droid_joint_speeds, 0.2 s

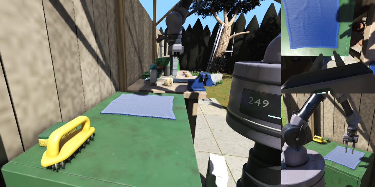R joints 71 33 111 -11 43 -51, 171 -407 153, 0 1 -100, -52 -85 0, 40. Torso joints 278. Camera 727 156 251, -51 -82 -26, -85 53 -1

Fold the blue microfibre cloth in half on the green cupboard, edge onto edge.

[0.10, 0.25, -0.06, 0.08, -0.25, 1.02, 0.63, 0.000]
